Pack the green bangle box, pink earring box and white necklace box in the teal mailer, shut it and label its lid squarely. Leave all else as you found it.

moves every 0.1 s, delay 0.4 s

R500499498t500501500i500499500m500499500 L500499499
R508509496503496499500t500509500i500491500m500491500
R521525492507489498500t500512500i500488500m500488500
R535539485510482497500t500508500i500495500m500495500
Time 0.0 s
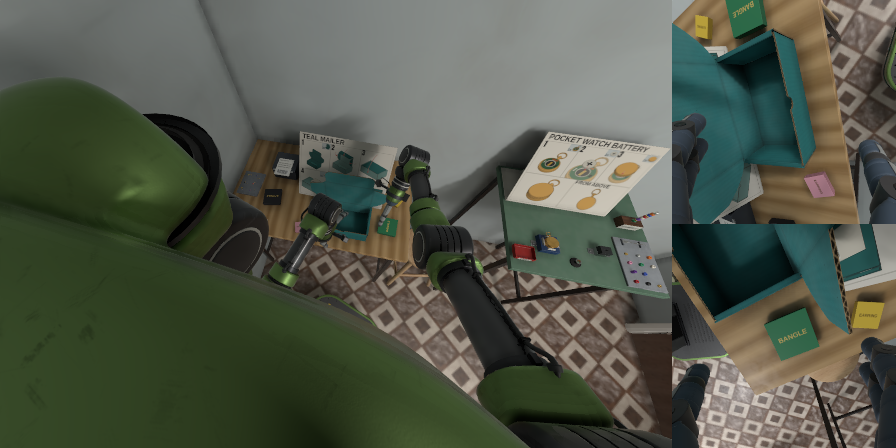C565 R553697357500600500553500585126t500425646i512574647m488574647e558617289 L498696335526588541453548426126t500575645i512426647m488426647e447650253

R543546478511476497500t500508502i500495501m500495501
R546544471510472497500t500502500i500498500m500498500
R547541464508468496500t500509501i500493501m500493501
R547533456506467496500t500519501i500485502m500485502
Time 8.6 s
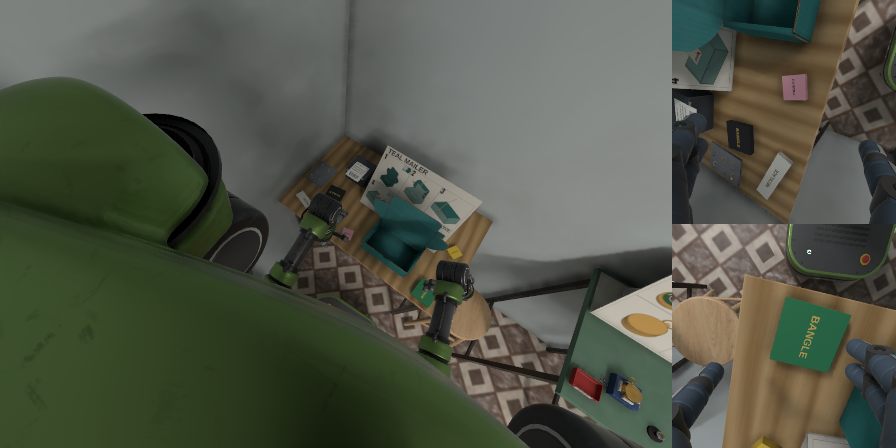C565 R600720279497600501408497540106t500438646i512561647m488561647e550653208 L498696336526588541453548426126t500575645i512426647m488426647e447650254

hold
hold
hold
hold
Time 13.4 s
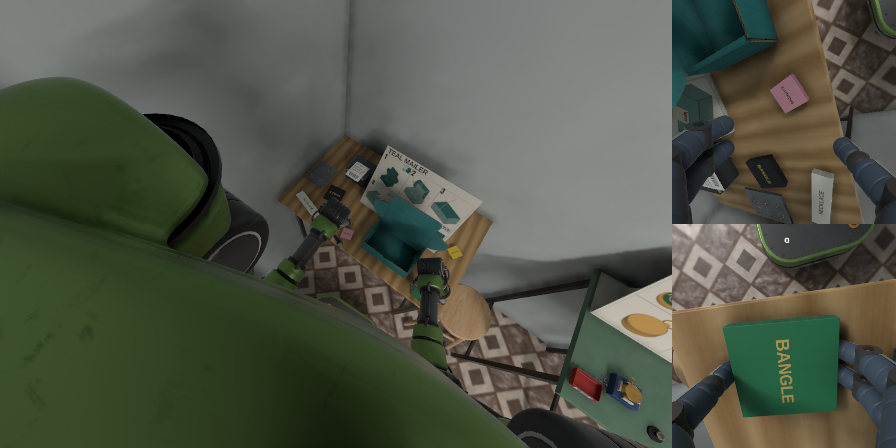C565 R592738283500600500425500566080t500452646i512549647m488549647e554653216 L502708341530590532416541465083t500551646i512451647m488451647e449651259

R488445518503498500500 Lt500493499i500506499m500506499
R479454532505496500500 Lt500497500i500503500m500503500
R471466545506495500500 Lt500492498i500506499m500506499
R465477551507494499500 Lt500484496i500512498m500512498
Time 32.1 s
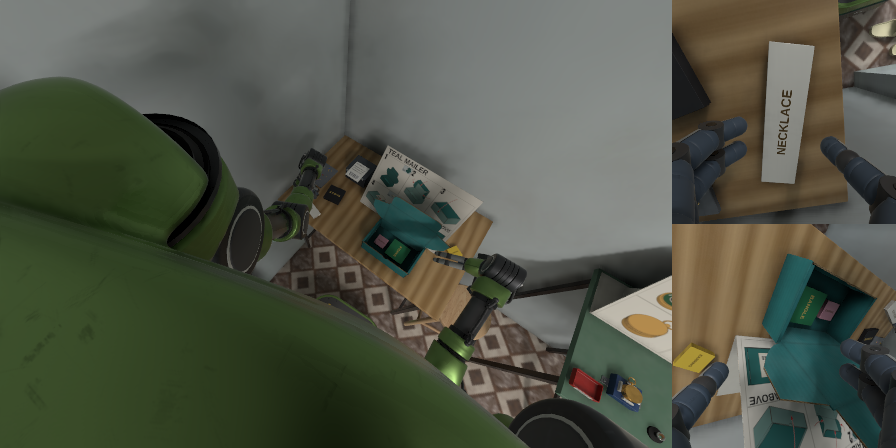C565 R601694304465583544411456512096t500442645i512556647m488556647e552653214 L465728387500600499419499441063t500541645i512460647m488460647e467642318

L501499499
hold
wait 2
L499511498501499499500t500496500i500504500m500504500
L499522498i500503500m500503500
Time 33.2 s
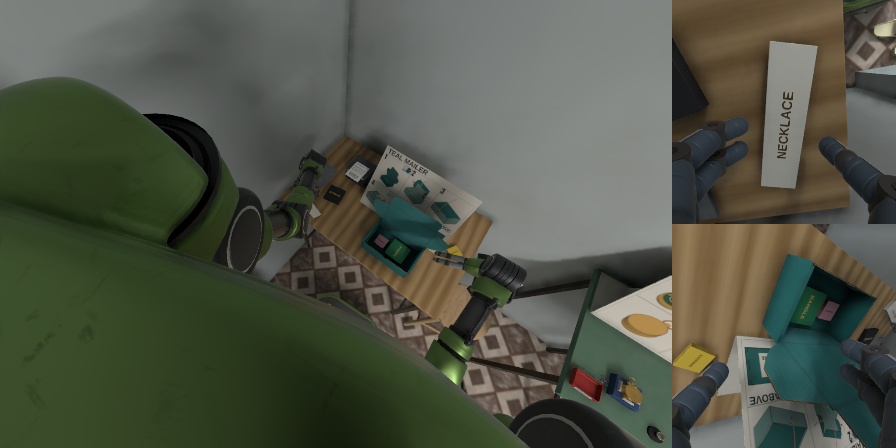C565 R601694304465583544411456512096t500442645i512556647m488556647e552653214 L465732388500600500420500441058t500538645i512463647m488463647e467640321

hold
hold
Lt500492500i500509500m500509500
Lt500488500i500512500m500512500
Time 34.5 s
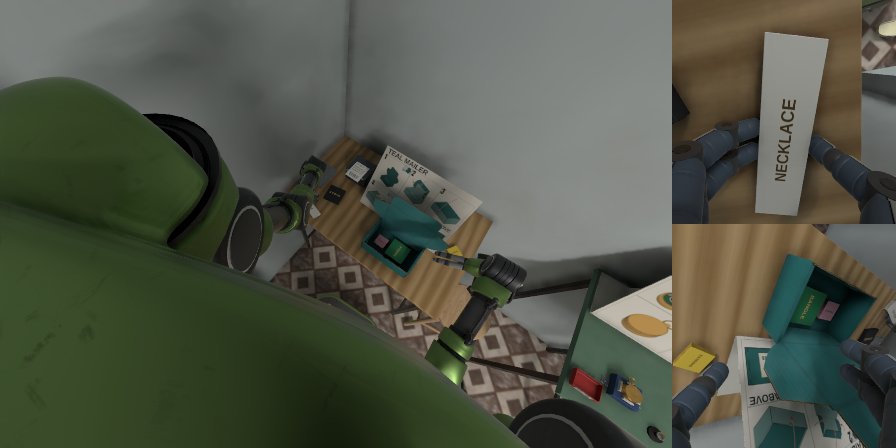C565 R601694304465583544411456512096t500442645i512556647m488556647e552653214 L465738387501600500420501440037t500527645i512473646m488473646e467639324

L500479499
L501464498500502500500
L503451497500506500500
L508449494500515500500
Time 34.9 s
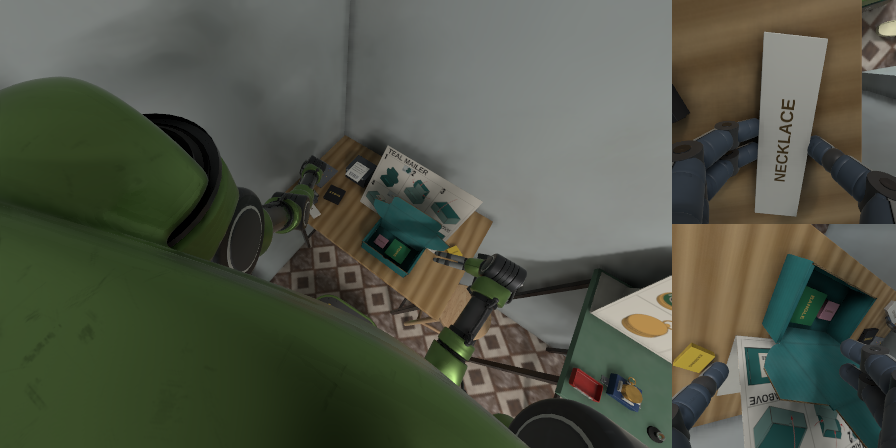C565 R601694304465583544411456512096t500442645i512556647m488556647e552653214 L465738387501600500420501440037t500527644i512473646m488473646e467639324

L515456489500525500500
L523468483500533500500
L530478477499538500500
L536485472499539500500
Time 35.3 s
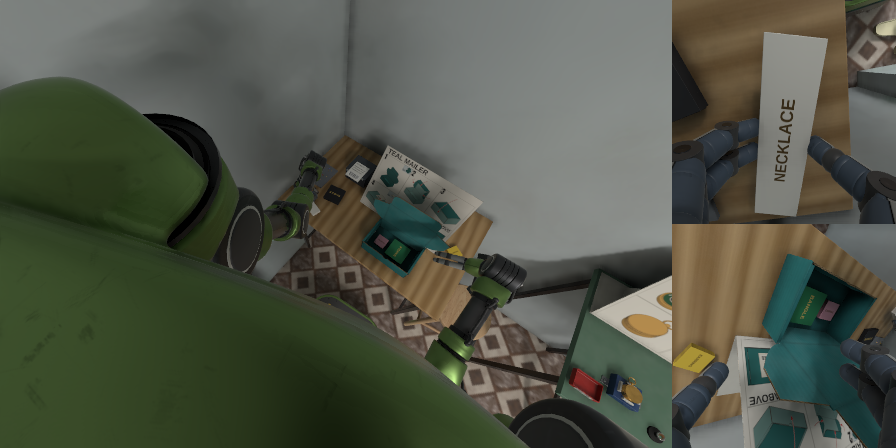C565 R601694304465583544411456512096t500442645i512556647m488556647e552653214 L465729387501600500418501442037t500527644i512473646m488473646e467642317

L542490467499540500500
L547494465499539500500
L550496463499539499500
L552496463500539499500
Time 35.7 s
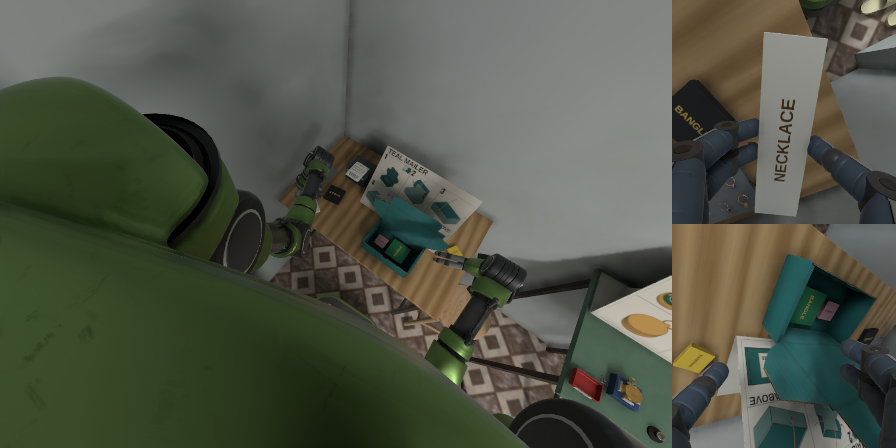C565 R601694304465583544411456512096t500442645i512556647m488556647e552653214 L473716382501600500403501477037t500527644i512473646m488473646e468649302

L552495462500539499500
L552494463501540499500
L550494463500539498500
L548494463500539498500
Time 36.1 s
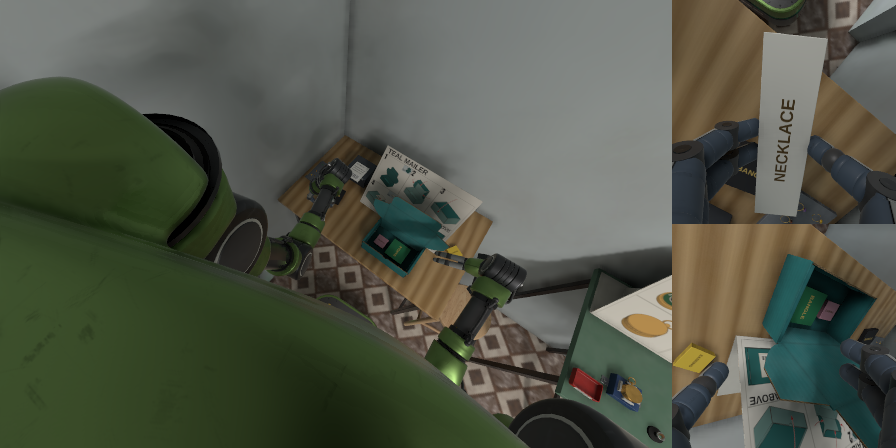C565 R601694304465583544411456512096t500442645i512556647m488556647e552653214 L489714371501600498402501522037t500527644i512473646m488473646e468652289

L547494463500539498500
L546494463500539499500
L546495462500539499500
L547494462501539499500
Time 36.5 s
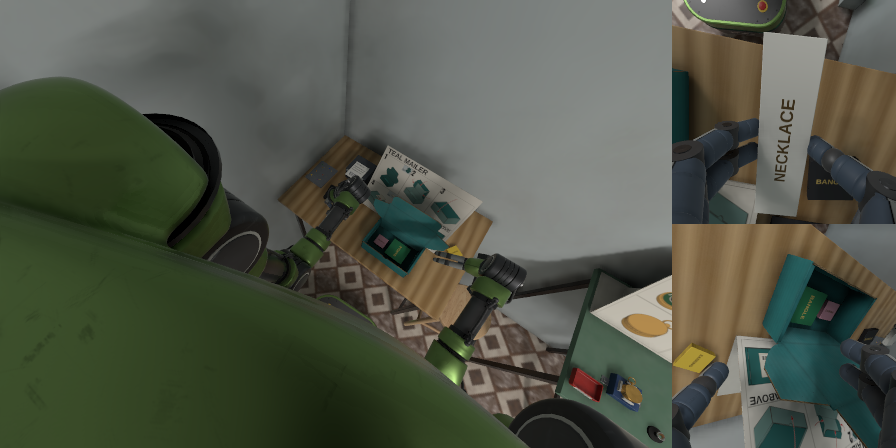C565 R601694304465583544411456512096t500442645i512556647m488556647e552653214 L506712359500600499422501563037t500527644i512473646m488473646e465653281

L548494460501539498500
L549493459502540498500
L549492459503539497500
L548493463504539497500
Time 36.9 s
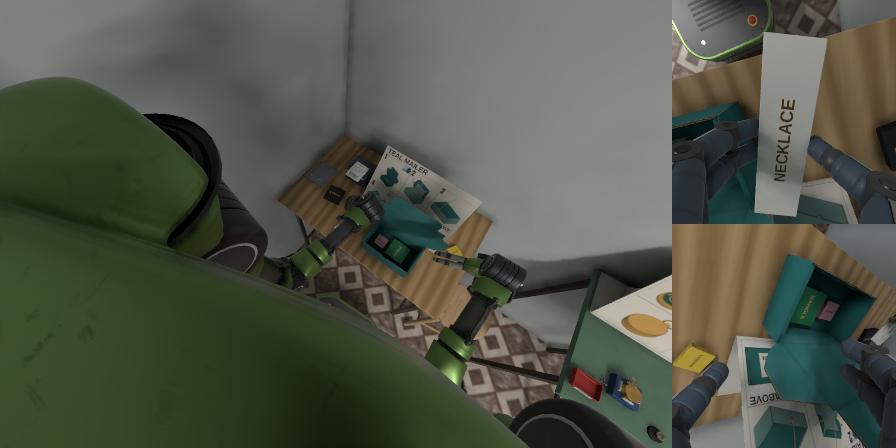C565 R601694304465583544411456512096t500442645i512556647m488556647e552653214 L520710349500600499452501588037t500527644i512473646m488473646e463653277

L545496467504539497500
L542501474504539498500
L539506482504539499500
L535512493504534500500
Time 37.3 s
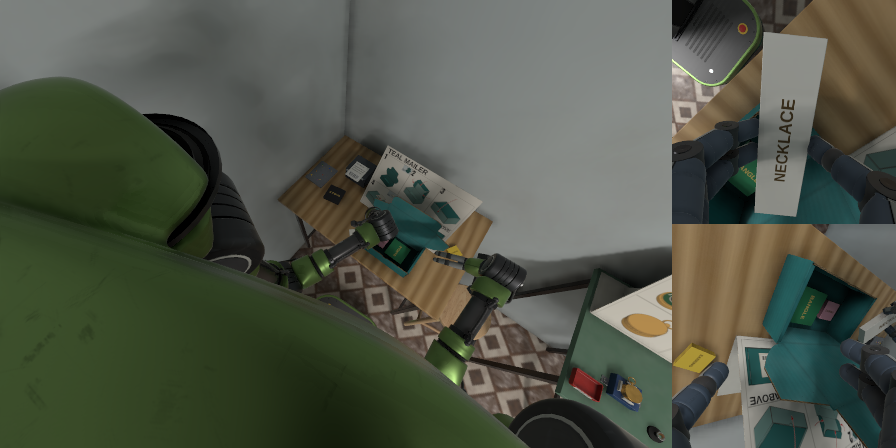C565 R601694304465583544411456512096t500442645i512556647m488556647e552653214 L538708334501600501502499600037t500527644i512473646m488473646e461653275

L531517504504527499500
L523517510503518499500
L513512508
L505505504
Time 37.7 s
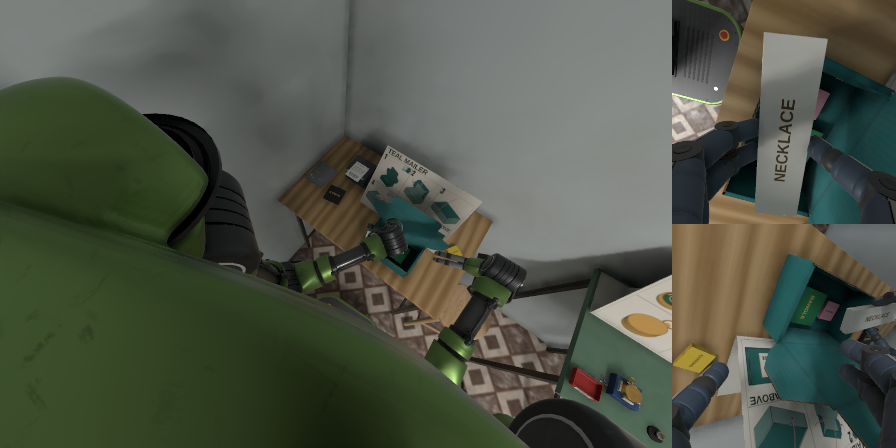C565 R601694304465583544411456512096t500442645i512556647m488556647e552653215 L552709326504600505545494589037t500527644i512473646m488473646e463653276

hold
hold
hold
hold
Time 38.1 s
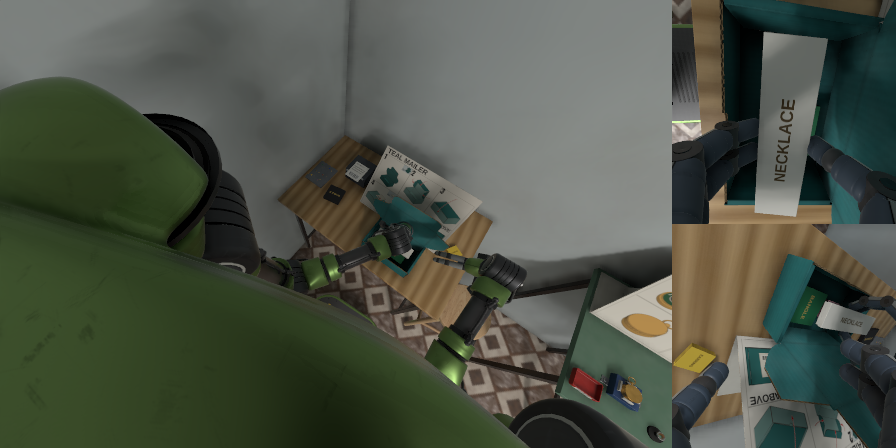C565 R601694304465583544411456512096t500442645i512556647m488556647e552653214 L560713328505600507562491578037t500527644i512473646m488473646e466653277

hold
L499500500
L498500500
hold
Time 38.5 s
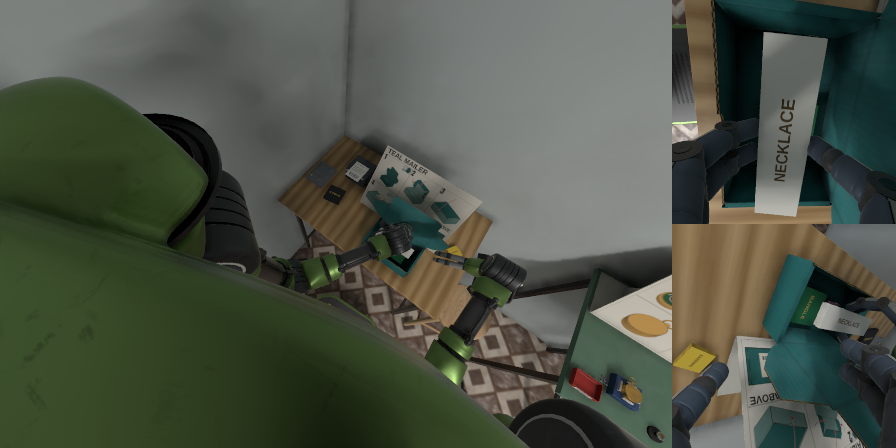C565 R601694304465583544411456512096t500442645i512556647m488556647e552653214 L560714328505600507562491578037t500527644i512473646m488473646e466653277

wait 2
L502516503496500503500
L504533506492500506500
L504543506
L502541504495500503500
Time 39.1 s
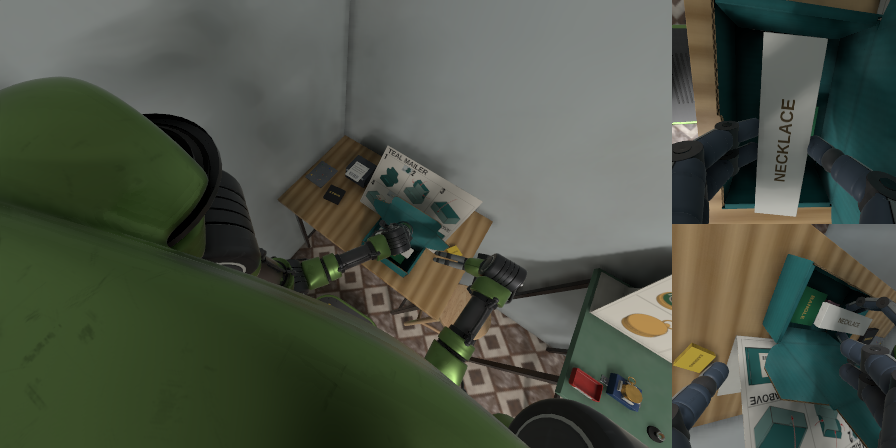C565 R601694304465583544411456512096t500442645i512556647m488556647e552653214 L560714329505600507562491578037t500527644i512473646m488473646e466653277

L500533501
L499524500
L498514499
hold
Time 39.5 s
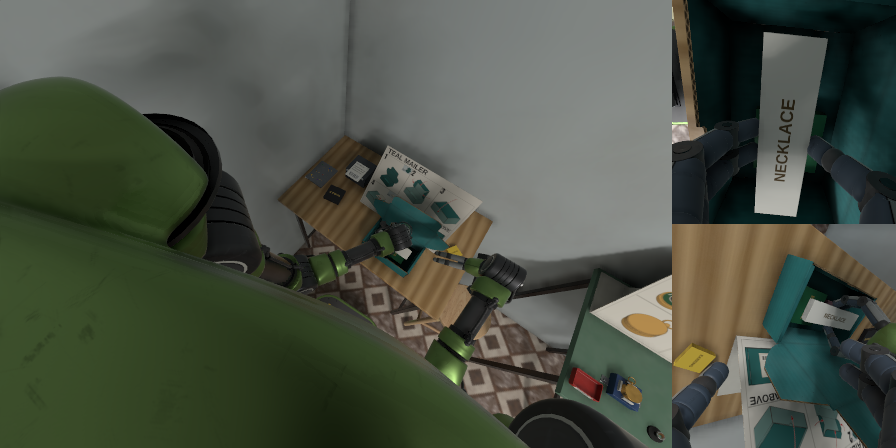C565 R601694304465583544411456512096t500442645i512556647m488556647e552653214 L561726330500600500563500578037t500527644i512473646m488473646e473652281

hold
L500500499
hold
hold
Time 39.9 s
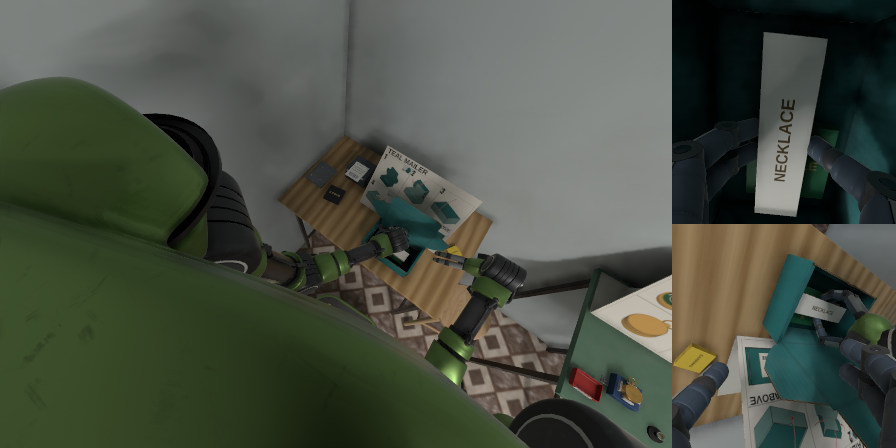C565 R601694304465583544411456512096t500442645i512556647m488556647e552653214 L561732330500600499563501578037t500527644i512473646m488473646e475652282

R504498504505490496500t500509500i500492500m500492500 Lt500495499i500505499m500505499
R509497508510481491500t500512500i500488500m500489500 Lt500501500i500501500m500501500
R513496512515473486500t500512500i500488500m500488500 Lt500501500i500498500m500498500
R514496513517471484500t500512500i500488500m500488500 L499497500t500502500i500497500m500497500
R514496514518470482500t500512500i500488500m500488500 L499485500t500503500i500496500m500496500
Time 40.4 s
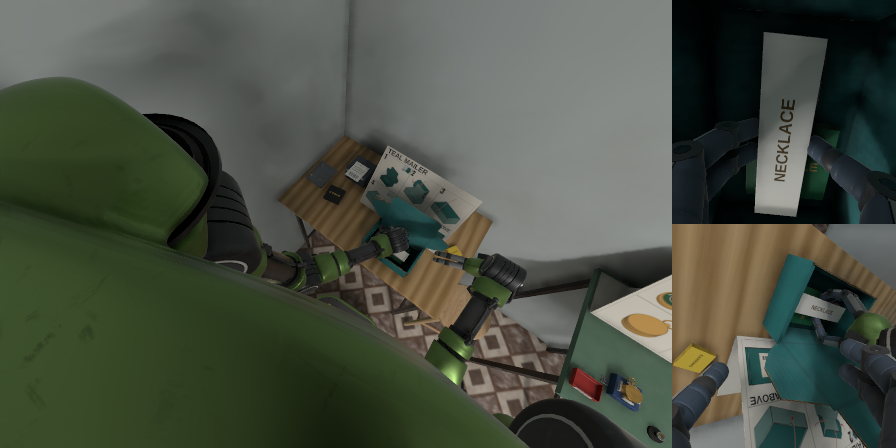C565 R601694304465583544411456512096t500442645i512556647m488556647e552653214 L561733330500600499562501578037t500527644i512473646m488473646e475652281

R514496515518471481500t500512500i500488500m500488500 L499470499501500500500t500505500i500495500m500495500
R512496514517474481500t500502500i500499500m500499500 L497453497504500497500
R510497513515478483500t500506499i500495499m500495499 L492443495506499494500t500503501
R506497508510486488500t500501500i500499500m500499500 L481441499505496492500t500502501
